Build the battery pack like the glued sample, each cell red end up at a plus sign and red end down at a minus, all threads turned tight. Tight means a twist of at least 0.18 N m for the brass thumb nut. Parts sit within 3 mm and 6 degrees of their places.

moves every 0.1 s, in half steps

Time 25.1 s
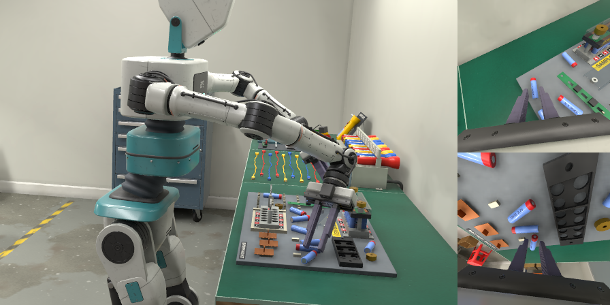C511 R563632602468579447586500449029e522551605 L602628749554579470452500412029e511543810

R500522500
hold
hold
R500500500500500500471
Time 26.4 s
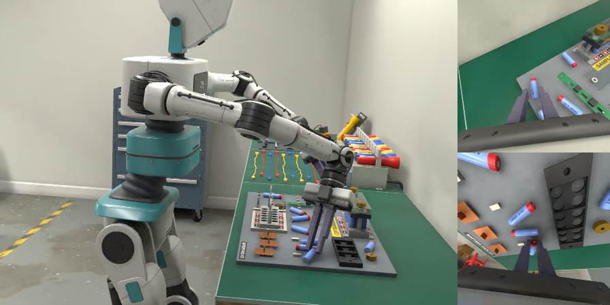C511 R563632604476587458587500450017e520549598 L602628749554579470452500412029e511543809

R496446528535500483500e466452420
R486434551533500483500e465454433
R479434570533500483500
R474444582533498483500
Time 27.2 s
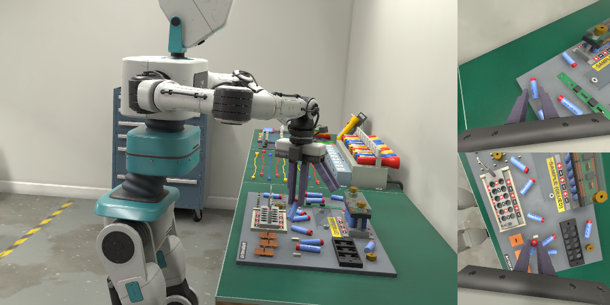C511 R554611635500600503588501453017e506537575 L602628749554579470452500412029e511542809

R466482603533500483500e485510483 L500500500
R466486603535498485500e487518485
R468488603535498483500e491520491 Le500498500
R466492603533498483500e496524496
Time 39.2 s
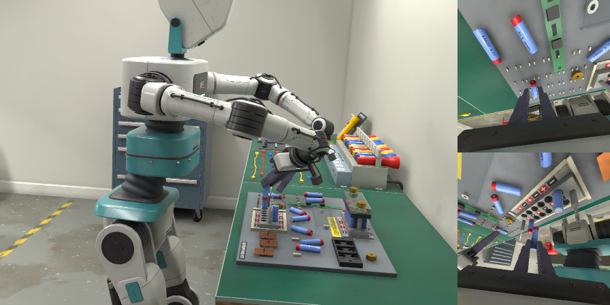C511 R535610684456562565417500444017e515548587 L550629741451587509482500402024e534543784

R500546500 L500512500500502500500
R500538500 L500516498
R502532500 L500520498
R500526500 L500520500
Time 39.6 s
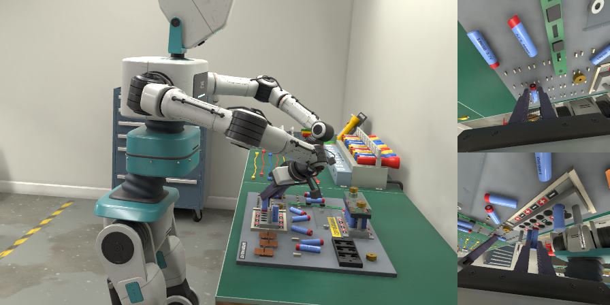C511 R535620683457562566417501444017e515554589 L550632741451587509481500402024e534545783

R500518500 L500518500
R500510500
L500504500
R500500500
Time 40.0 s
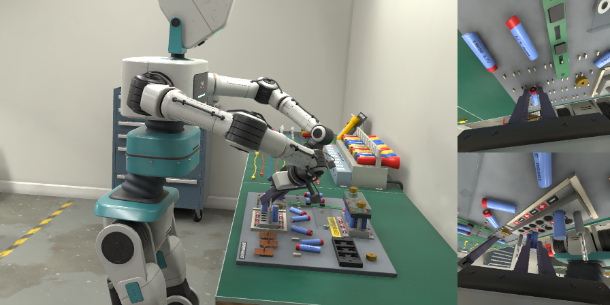C511 R536623684457562566417501444017e515555590 L550635741451587509481500402024e534546782

R500500500500500500510 L500500500500500500476
R500500500500500500504
hold
hold
hold
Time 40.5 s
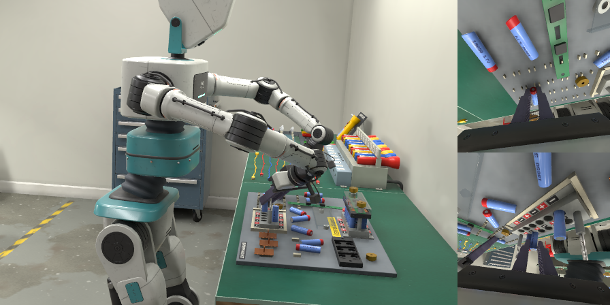C511 R535623684457562566417501444021e515555590 L550635741451587509481500402017e534546782

hold
R500496500 L500498500498500498500
R500476500 L504492498491506489500
R504456502500500498508 L506484496484512477500e477472542
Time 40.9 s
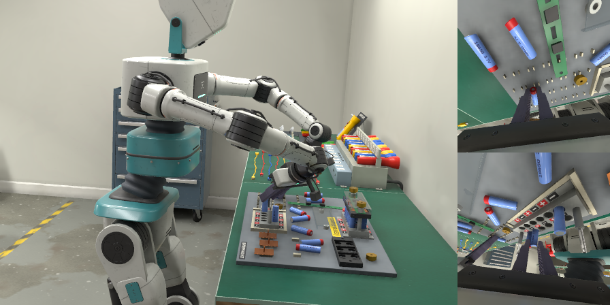C511 R536620684457562566417501445021e515554589 L551634740457590507478497403017e533545785

R527448510496498496500 L506468494482512471500
R554454520490498495500 L505452488482512471500
R574480526481498487500 L504440476480512473500
R586506527473498482500e539466589 L501430462480514473500
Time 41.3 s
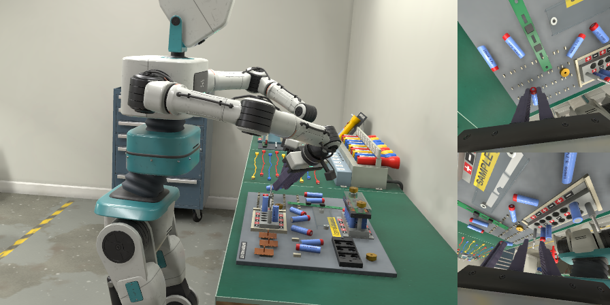C511 R549613688461572558418501443029e520547598 L552623736479598496467489406017e525538797

R588528527470498480500e534472602 L496432450482514473500e474472528
R584544524470498480500 L493440440482512473500
R565564517477498484500 L493448430480512473500
R543576513485500489500 L492454424480514473500
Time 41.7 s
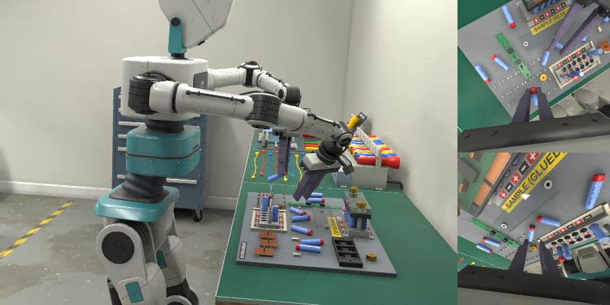C511 R564624693469585542419499441029e526546621 L551610722499599483455485412017e520533801

R523552506 L492460420480514471500
L490466419480514471500
L488472417480514471500
R500502498500500498500 L487476415480514473500e518494479
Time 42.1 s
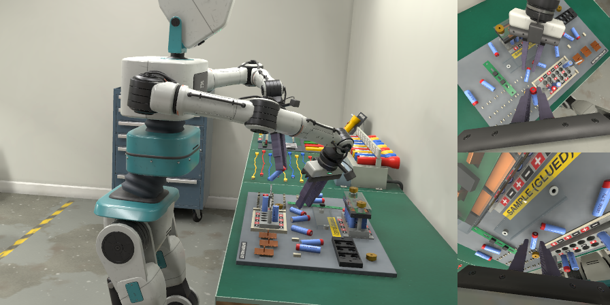C511 R566628693471586541419500442029e526549626 L548603704518593468442484420017e522532800

L487480413480512473500e524498474
L487484413480512471500e528506468
L487488413480514471500
L485494413482514471500
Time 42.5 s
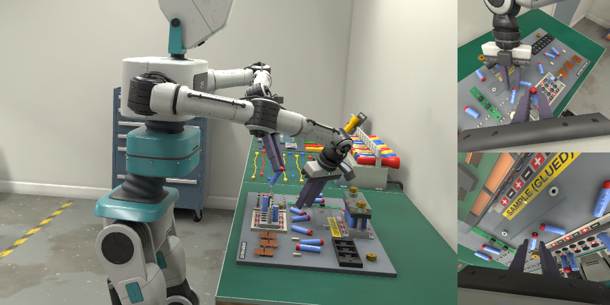C511 R566628693471587541419500442029e526550626 L545599684533582452431487429017e528533792

L485502413482514471500
L488510417480514469500
L491520434480514469500
L494526452480512471500
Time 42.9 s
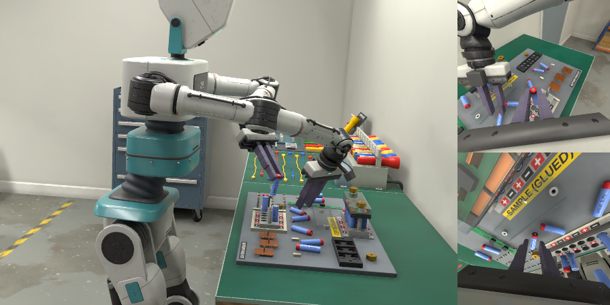C511 R566628693471587541419500442029e526549625 L543602668544565438422493438017e535545781

L498522472480512471500e487568509
L501516488482512473500
L502508498489508483500
hold
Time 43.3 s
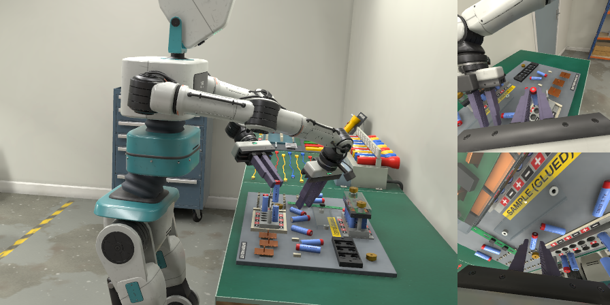C511 R566628693471587541419500442029e526549626 L542605665548550428417499444017e532557784

hold
hold
R500504500 L502528502500500498500
R500510500 L502554500
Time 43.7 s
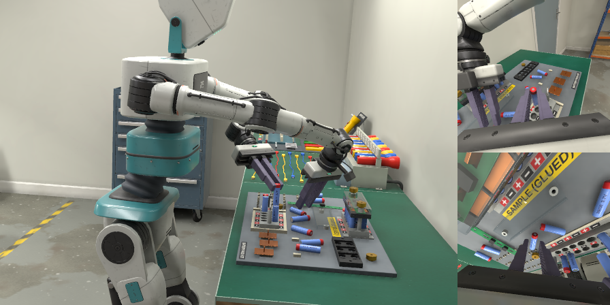C511 R566629693471587541419500442029e526550626 L543608665548550428417500444017e531559784

R500512500 L500556500
R500512500 L500546500e492526497
R500516500 L498538500e496516496
R500520500 L498532500
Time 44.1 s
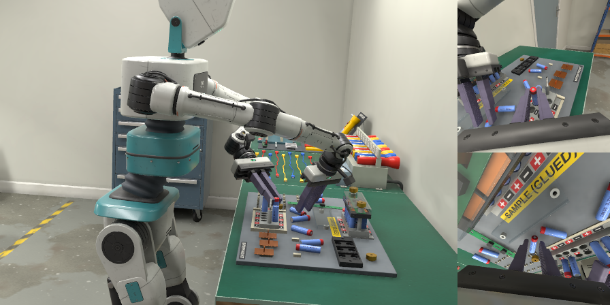C511 R566632693471587541419500442029e525552627 L543619665548549428417500444017e529566784

R500520498 L500524500
R498518500 L500518500
R500510500 L500510500
hold
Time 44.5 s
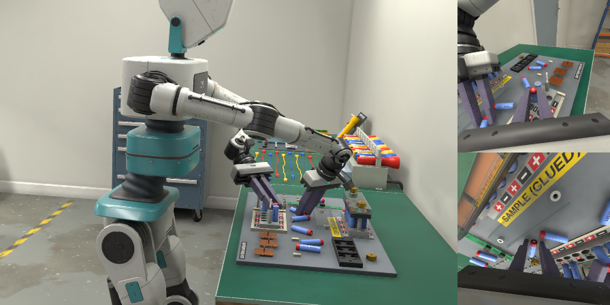C511 R566635693471587541419500442029e525554628 L543623665548550428417500444017e528569784

R500500500
R500500500500500500471 L500500500500500500510
L500500500500500500504
hold
hold
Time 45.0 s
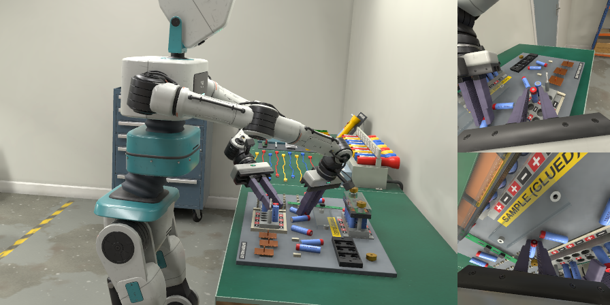C511 R566635693471587541419500442017e525554628 L543623665548550428417500444027e528569784

hold
hold
L500496500
L500478500
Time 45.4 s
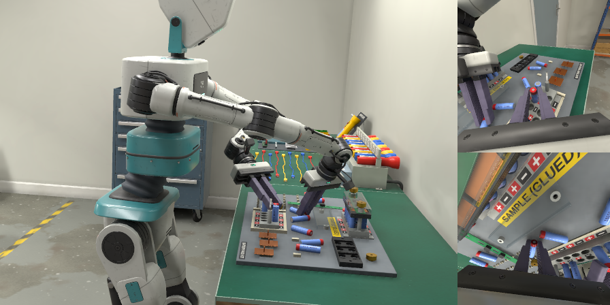C511 R566635693471587541419500442017e525554628 L543622665548550428417500444021e528568784

L502458502500498500508
L504456504502490502500
L509464513502478504500e515492481
L523462538502470506500e508486497
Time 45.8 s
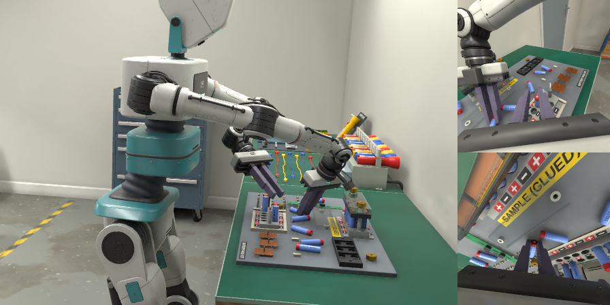C511 R566635693471586541419500442017e525554628 L544613667555552434424499435028e530565782

R500500500500500498500 L537458565503466508500e498474522
R500496502505494492500 L544466583503464508500e489472535
R502492502511486485500 L549480591503464508500e481472542
R504484500512482479500 L551492592505464508500
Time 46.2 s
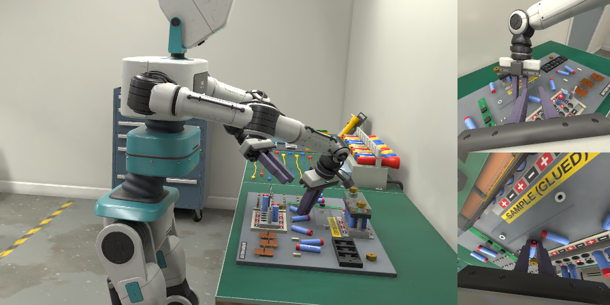C511 R566634693475587543423510436017e525553624 L554606686567557452444496417029e528559789

R502476502514478477500e498476454 L551500592505464508500
R500468502516478475500 L547506593503464508500
R498466500516478475500 L547510593503462508500
R496464498514478475500 L547518593505462508500e480490528
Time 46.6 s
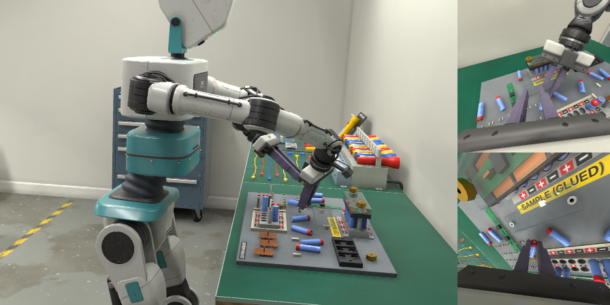C511 R566628693484586549437529428017e524548612 L564608704573562471467496406029e522556798

R494464496512478473500 L547524593505464508500e482488521
R492464497512478471500 L545532589505464508500e485494517
R490466495512478473500 L541542585503464508500e489502509
R487468493510478473500 L534558574503464508500
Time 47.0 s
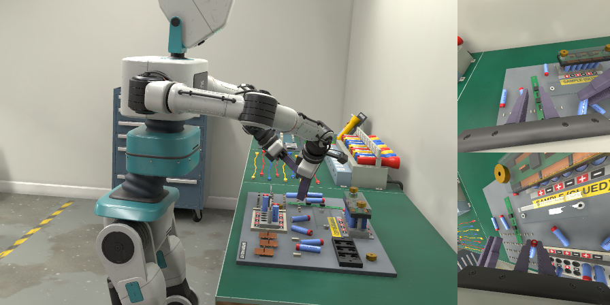C511 R565620693493583555458548422017e522543601 L574615724574567493494497400029e518555802

R485470493510478471500 L525568560505464508500
R481472493508478471500 L513556537504468506500
R481472491508480471500 L503538516502474506500
R479474490508480469500e479484456 L500518504502484504500
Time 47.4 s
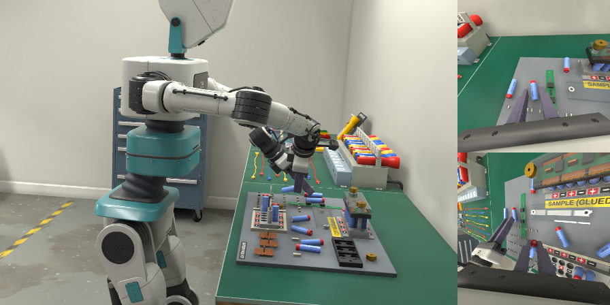C511 R560613691504580560487560421017e517541591 L577627734569571514520500402029e521561797

R477476488506480469500
R475478488504480470500 L500500500
R475480490504480470500
R475482488504482470500
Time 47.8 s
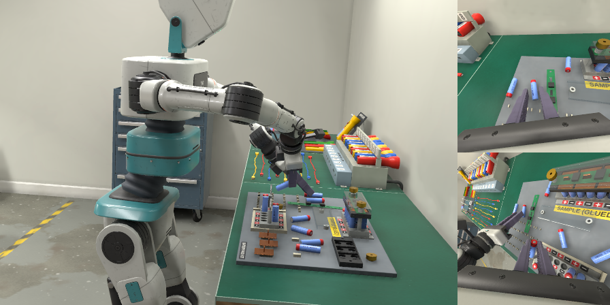C511 R555609688513576564511563423017e512538582 L577628734569571515521500402029e522561796

R475482486504482470500
R473484488502482468500
R473486488500482468500e474484470
R473488486500482468500
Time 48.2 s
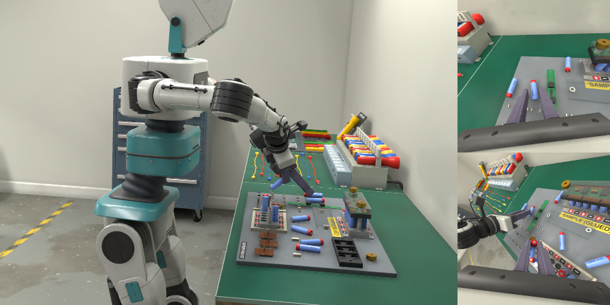C511 R549604685523570568540556428017e505535574 L577628734569571515521500402029e522561796

R473488486500484468500
R471490486500484468500
R471492486497484466500
R471494486497486466500
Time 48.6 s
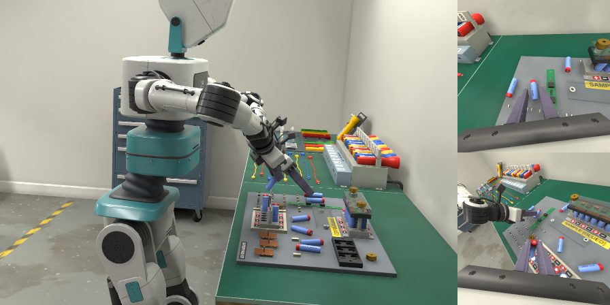C511 R542602682532564570562542433017e498537567 L577628734569571515521500402029e522561796

R471496486495486466500
R471500486495486464500
R473506486495486464500
R481512487493488466500
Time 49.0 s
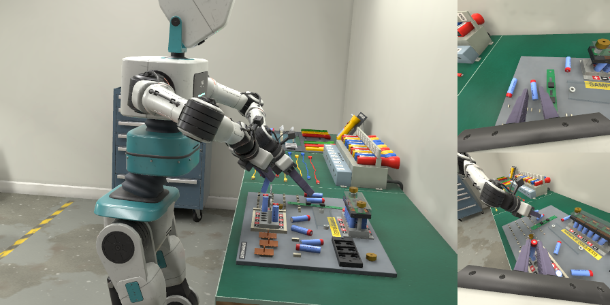C511 R536603679541556572577521440017e489546561 L577628734569571515521500402029e522561796

R489514493493490466500
R496512496494490468500 L500500500
R500508498494492474500
R500502500497496486500
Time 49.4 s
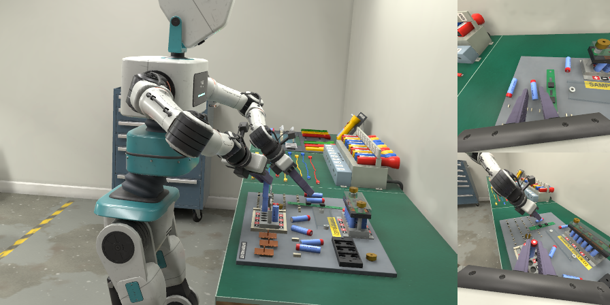C511 R535605678547551572583502444017e483553559 L577628734569571515521500402029e522561796

hold
hold
R500528502500500498500 L500504500
R500554502498500496500 L500510500
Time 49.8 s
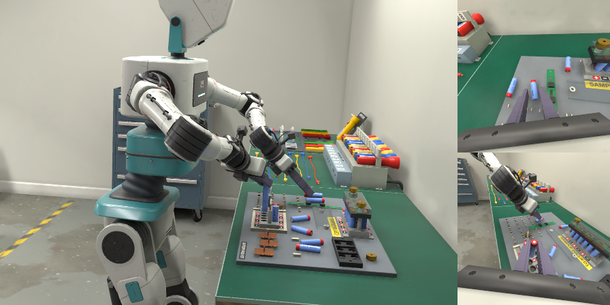C511 R535609678548550572583499445017e483556559 L577628734569571515521500402029e522561796

R500556500e499534508 L502512500
R500546498e498524506 L502512500
R500538500 L500516500
R500532500 L500520500
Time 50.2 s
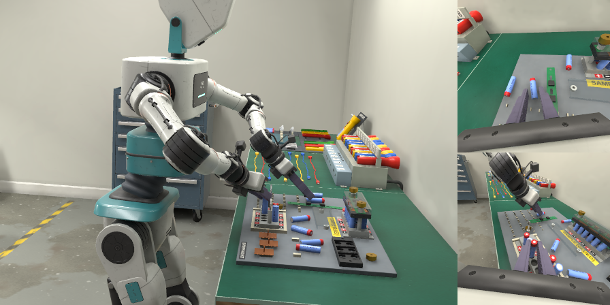C511 R535619678549550572583499445017e482563561 L578631733569571515521500402029e522563795

R500526500 L500520500
R500520500 L500518500
R500510500
hold
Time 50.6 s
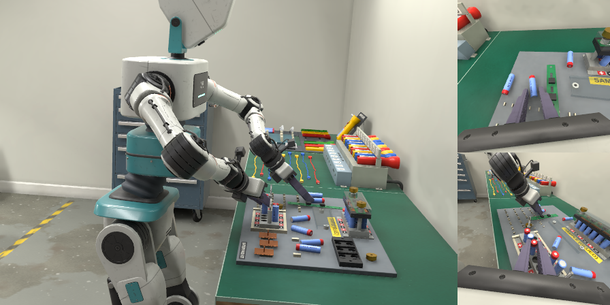C511 R535623678549550572583498444017e481566562 L578634733569571515521500402029e522565795

L500500500
R500500500500500500510 L500500500498500500471
R500500500500500500504
hold
hold
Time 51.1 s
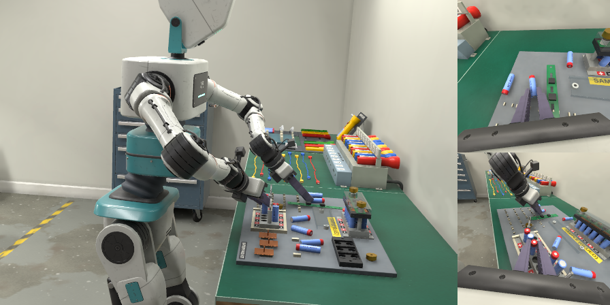C511 R535623678549550572583498444019e481566562 L578634733569571514521500402017e521565795

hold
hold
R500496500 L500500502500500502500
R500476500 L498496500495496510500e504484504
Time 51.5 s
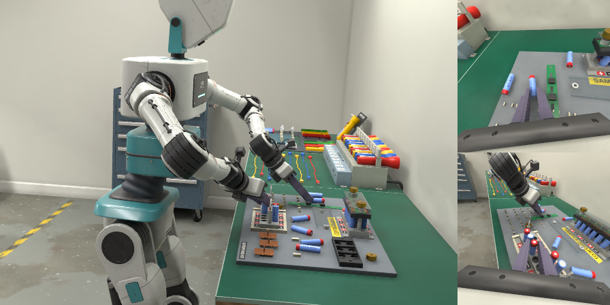C511 R535622678549550572583498444021e481566561 L578634733569571514521500402017e521564795

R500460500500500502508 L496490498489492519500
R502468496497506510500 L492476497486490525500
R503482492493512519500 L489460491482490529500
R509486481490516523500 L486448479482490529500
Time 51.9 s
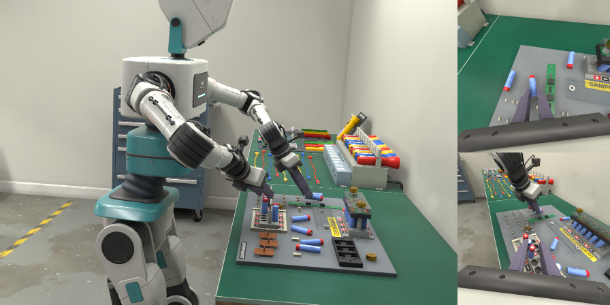C511 R536616677548555568580503441029e485559561 L576629732554584510528494404017e522558797

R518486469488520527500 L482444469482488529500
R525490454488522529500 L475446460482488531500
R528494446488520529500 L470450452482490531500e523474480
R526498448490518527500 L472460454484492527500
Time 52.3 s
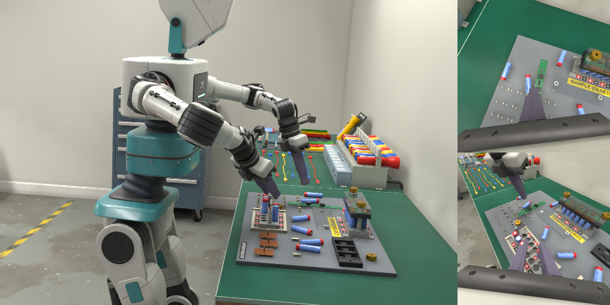C511 R541613668544571555568513428029e489546561 L571617724532595502538489408000e526552794

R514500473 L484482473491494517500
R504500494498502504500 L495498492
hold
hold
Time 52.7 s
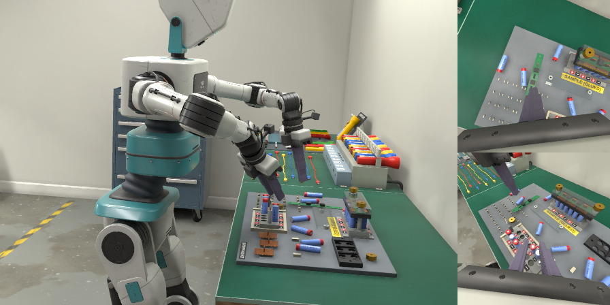C511 R542613664542575552564516425029e489543561 L569615720525597499542488410000e527551792

R500494496497506508500 L500492502499502510523
R501488490493514519500 L502484506496506522500
R510484477490518525500 L517488519494508531500
R519484462488520527500 L535500533495508535500
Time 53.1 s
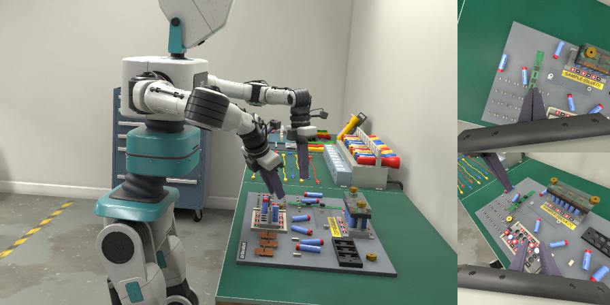C511 R543611661537582544555519419029e493538563 L570612722511599496540492409012e528550792

R528488446488520529500 L545526541493510535500
R533494435490520529500 L545552541493510535500
R535500431490520529500 L531564532495508535500
R535506431488520529500 L513562517494508533500
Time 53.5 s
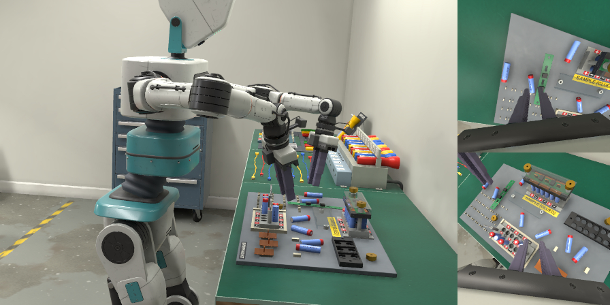C511 R550609648523592532537523410029e494533564 L579621730482598490535497406023e532554784

R533510431488520529500e521486518 L501548508496508528500
R533512433488520529500 L496528502498506524500
R533514433488520529500 L498512500499504512500
R533518433488520529500
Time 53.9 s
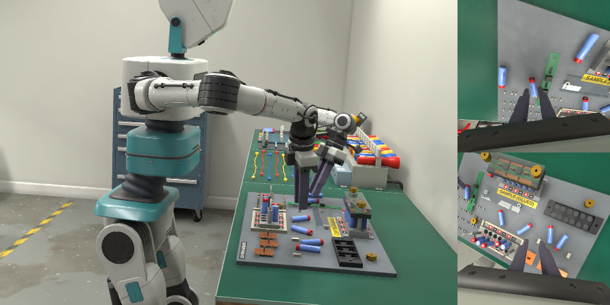C511 R558612632506597522518521404029e499531569 L579628731464593488530500405023e537557773

R531524435488522527500 L500502502500500500500
R529530438488522527500
R529538440488520527500
R526544446486520527500
